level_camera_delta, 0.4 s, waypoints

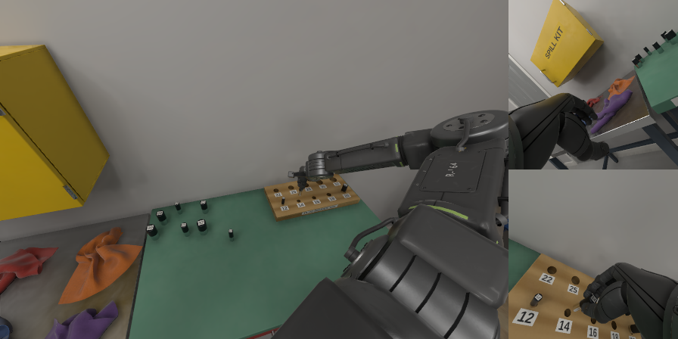R 182 527 532, -2 100 0, 8 0 100, 6, tips 13 27 104, 20 46 106, 5 47 105, -9 36 47, -18 35 43. L -336 563 -89, -32 87 38, 56 50 -67, 39, tips 13 -14 105, 18 -66 105, 3 -65 105, -11 -65 102, -23 -67 92. Base. Head -40 40. Camera 1463, 0 64 77, 100 0 0

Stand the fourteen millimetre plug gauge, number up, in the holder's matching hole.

R501529501500500500494t501510497i498494498m500495498r500500500l500500500 L500500500500500500499t500500500i500500500m500500500r500500500l500500500 B500500500
